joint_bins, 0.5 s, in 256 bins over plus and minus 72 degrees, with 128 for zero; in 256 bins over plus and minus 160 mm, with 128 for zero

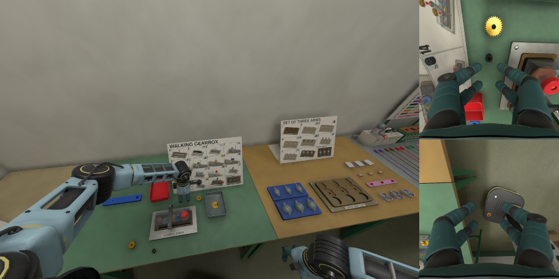R joints 52 76 -100 133 -132 65 49, 262 -255 128, -1 0 -100, -95 -32 0, 41, tips 19 -29 131, 19 28 131, -19 28 131, -19 -29 131. L joints 61 35 -100 73 -109 62 -113, 474 222 52, -3 6 -100, -93 -36 1, 24, tips 19 20 131, 19 -20 131, -19 -20 131, -19 20 131. Torso joints 831. Base. Camera 137 16 779, 74 15 -66, 20 -98 0

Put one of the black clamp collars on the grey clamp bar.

128 128 128 128 128 128 128 95 128 128 128 128 128 128 128 128 128 128 128 128 128 128 128 127 128 128 128 55 128 128 128 128 128 128 128 128 128 128 128 128 128 128 128 128
